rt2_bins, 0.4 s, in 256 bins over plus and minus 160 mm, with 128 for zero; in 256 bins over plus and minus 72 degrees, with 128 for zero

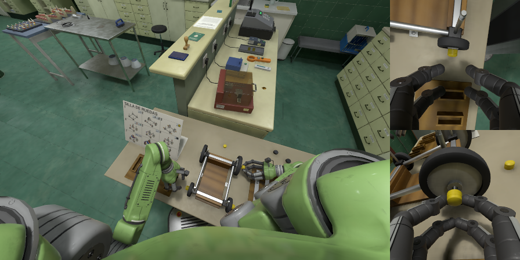R 284 -327 52, 30 82 -49, 84 -47 -26, 16, tips 18 -16 146, 18 16 146, -18 5 142, -18 -5 142. L 257 52 123, -19 -18 -96, -91 41 11, 29, tips 18 22 146, 18 -23 147, -18 -22 146, -18 23 147. Base. Head -8 56. Camera 101 -11 795, 55 -8 -83, -14 -99 0

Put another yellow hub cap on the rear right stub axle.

0 132 135 128 128 128 128 253 128 128 128 128 128 128 128 128 128 128 128 128 128 128 128 128 128 128 196 128 128 128 128 128 128 128 128 128 128 128 128 128 128 128 128 128
